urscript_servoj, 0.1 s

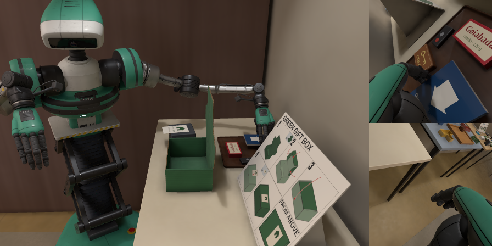R joints 51 54 -21 134 54 -105 47, 450 -217 215, 0 -1 -100, 100 0 0, 96, tips 15 -12 123, 21 106 124, 4 106 125, -13 107 122, -28 104 102. L joints 29 65 7 48 90 -78 -77, 452 661 37, 6 5 -100, -84 54 -2, 96, tips 15 10 123, 24 -101 125, 6 -101 125, -10 -41 56, -22 -41 51. Torso joints 216. Base. Camera 1308 -236 626, -79 46 -39, 51 86 -1
servoj([0.8848, 0.9378, -0.3596, 2.3355, 0.9355, -1.8342, 0.8139]) # right
rq_move(0) # right
set_thumb([0.015, -0.012, 0.123]) # right
set_index([0.021, 0.106, 0.124]) # right
set_middle([0.004, 0.106, 0.125]) # right
set_ring([-0.013, 0.107, 0.122]) # right
set_little([-0.028, 0.104, 0.102]) # right
servoj([0.5026, 1.1376, 0.1181, 0.8367, 1.5711, -1.3684, -1.3421]) # left
rq_move(0) # left
set_thumb([0.015, 0.010, 0.123]) # left
set_index([0.024, -0.101, 0.125]) # left
set_middle([0.006, -0.101, 0.125]) # left
set_ring([-0.010, -0.041, 0.056]) # left
set_little([-0.022, -0.041, 0.051]) # left
set_torso([0.216])
set_base([0.000, 0.000, 0.0000])

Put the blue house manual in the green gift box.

servoj([0.8810, 0.9392, -0.3587, 2.3365, 0.9348, -1.8318, 0.8139]) # right
servoj([0.3002, 1.2237, 0.2757, 1.0148, 1.6451, -1.3993, -1.2160]) # left
rq_move(39) # left
set_thumb([0.015, -0.007, 0.127]) # left
set_index([0.023, -0.093, 0.127]) # left
set_middle([0.006, -0.093, 0.126]) # left
set_ring([-0.010, -0.043, 0.055]) # left
set_little([-0.021, -0.041, 0.051]) # left
set_base([0.000, 0.000, -0.0003])
